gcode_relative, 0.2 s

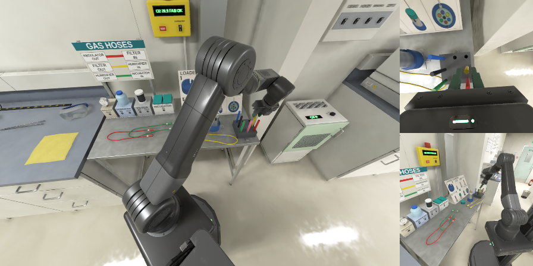R 71 -667 141, 27 -20 -94, -60 -80 0, 23. Base. Camera -115 -55 664, 46 -43 -78, -68 -73 0

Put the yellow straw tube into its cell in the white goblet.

G91 G1 X0.0 Y0.0 Z0.0 A0.0 B0.0 C0.0 S0.4
